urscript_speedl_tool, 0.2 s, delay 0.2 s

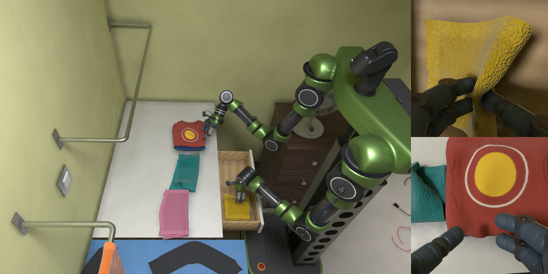R 52 1173 1117, -47 88 -1, -2 0 100, 32, tips 0 -25 145, 12 24 146, -12 24 146. L 242 1350 801, -3 97 -24, -2 23 97, 3, tips 0 8 143, 12 -12 146, -12 -11 146. Base. Camera 2075, 3 73 68, 100 -5 0

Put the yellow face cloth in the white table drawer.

speedl(in_tool([0.000, 0.002, 0.000, 0.00, 0.00, 0.00]), a=5) # right
rq_move(190) # right
set_thumb([0.000, 0.000, 0.000]) # right
set_index([0.000, 0.000, 0.000]) # right
set_middle([0.000, 0.000, 0.000]) # right
speedl(in_tool([0.000, 0.095, -0.003, 0.13, 0.00, 0.01]), a=5) # left
rq_move(255) # left
set_thumb([0.000, 0.000, 0.000]) # left
set_index([0.000, 0.000, 0.000]) # left
set_middle([0.000, 0.000, 0.000]) # left
set_base([0.000, 0.000, 0.00])
